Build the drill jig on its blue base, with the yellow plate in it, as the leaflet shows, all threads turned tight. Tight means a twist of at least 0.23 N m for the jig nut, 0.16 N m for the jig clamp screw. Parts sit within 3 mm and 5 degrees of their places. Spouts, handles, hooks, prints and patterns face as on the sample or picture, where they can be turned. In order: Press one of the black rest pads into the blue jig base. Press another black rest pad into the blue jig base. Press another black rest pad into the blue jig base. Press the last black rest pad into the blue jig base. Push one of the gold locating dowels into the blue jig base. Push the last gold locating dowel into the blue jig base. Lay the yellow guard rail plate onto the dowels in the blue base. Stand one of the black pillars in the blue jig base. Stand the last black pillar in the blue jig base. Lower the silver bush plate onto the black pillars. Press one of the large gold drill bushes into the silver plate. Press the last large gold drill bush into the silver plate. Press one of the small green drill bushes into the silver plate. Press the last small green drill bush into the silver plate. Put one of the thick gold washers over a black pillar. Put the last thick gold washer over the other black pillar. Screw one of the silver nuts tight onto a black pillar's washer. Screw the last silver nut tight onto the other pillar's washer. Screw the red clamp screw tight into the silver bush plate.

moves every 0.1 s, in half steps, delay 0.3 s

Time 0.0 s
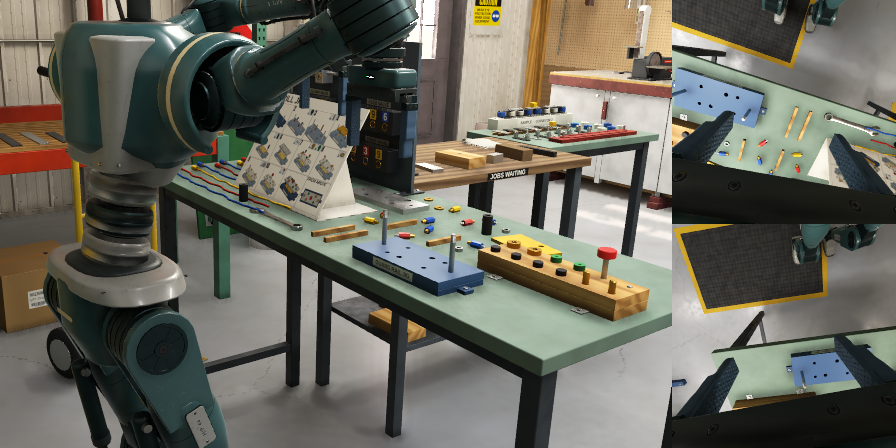C516 R519552549499600500434499575110e512498474 L496547627500600500435500576110e434503669

hold
R500506500 L500506500
R500520500e500518500 L500520500e500518500
R500536500e500536500 L500536500e500536500
R500548500e500548500 L500548500e500548500
R500552500e503550500 L500552500e501550501
R500548500e501546499 L500548500e500546500
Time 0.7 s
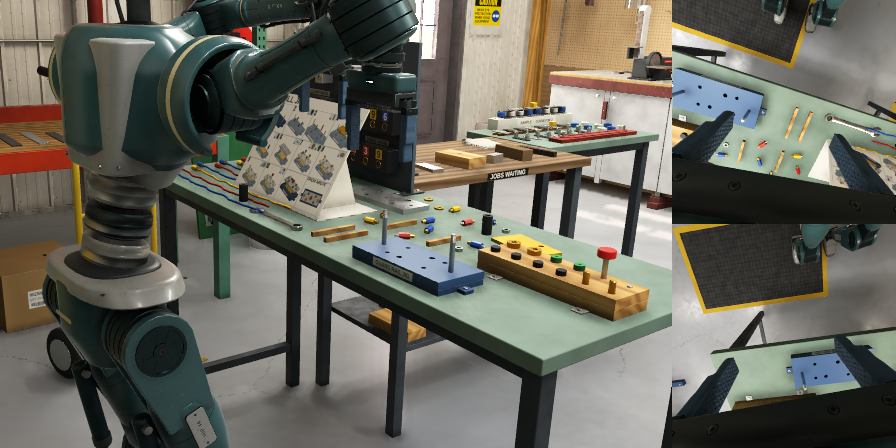C516 R519555549499600500434499575110e512499474 L495550627500600500435500576110e434505669

R500540500e500542500 L500540500e500542500
R500528500e497534500 L500528500e500534497
hold
hold
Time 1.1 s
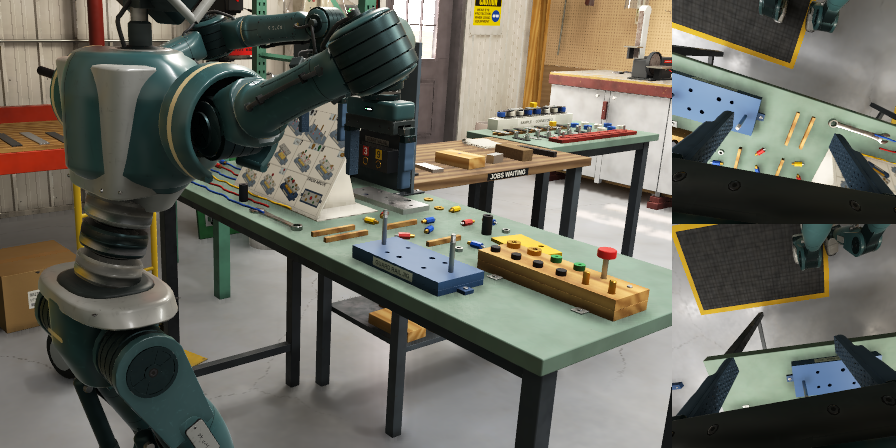C516 R519565549499600500434499575110e513509474 L496560627500600500435500576110e434515669

hold
hold
hold
hold
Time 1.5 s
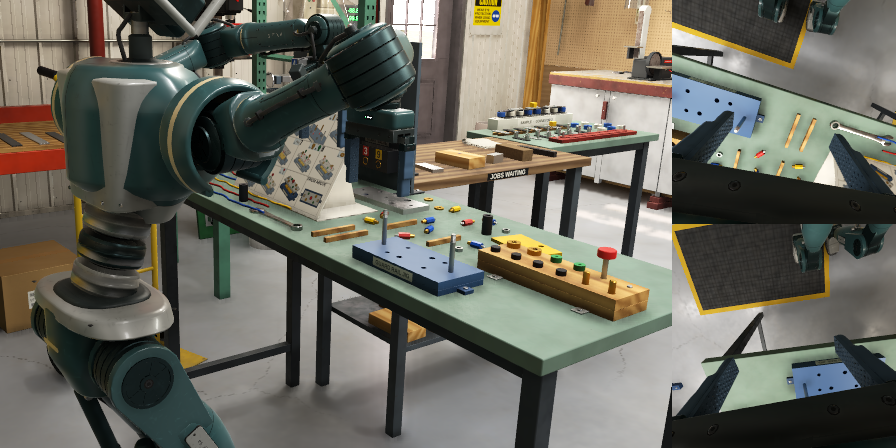C516 R519567549500600500434499575110e512513474 L495563627500600500435500576110e434519669

R501500499
R503500497501502501500
R507500495503504500500
R508500494504506501500e494512489
R509502492506508502500e491512489
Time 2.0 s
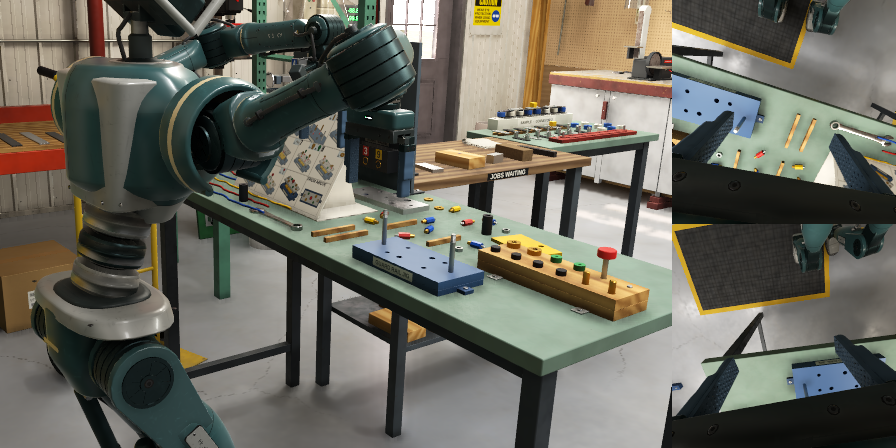C516 R519567549499600500434499575110e512513474 L495563627500600500435500576110e434519669

R512502492506510502500e493520483
R515502492507510504500e498528485
R516504491507512504500e498532482
R515506492509512505500e498536482
